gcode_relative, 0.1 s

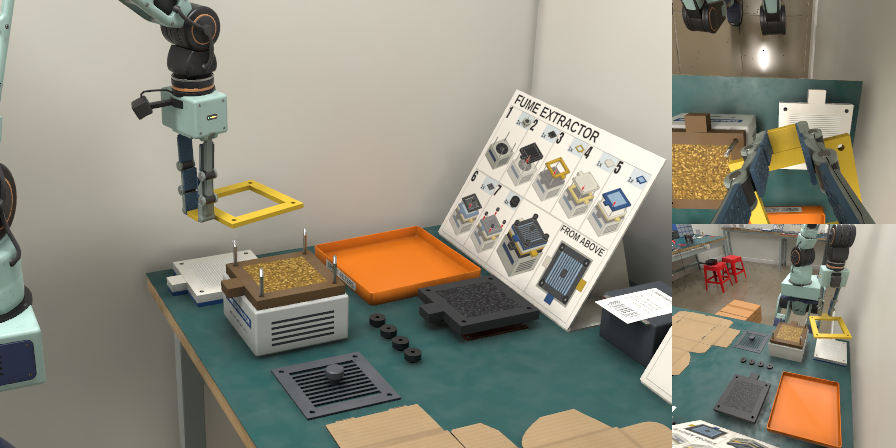R 390 184 175, 0 0 -100, -30 95 0, 31. Base. Camera -48 -1366 806, 37 85 -38, 92 -39 1

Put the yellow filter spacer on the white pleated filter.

G91 G1 X-7.1 Y14.7 Z-15.2 A0.1 B0.1 C-3.8 S20.0
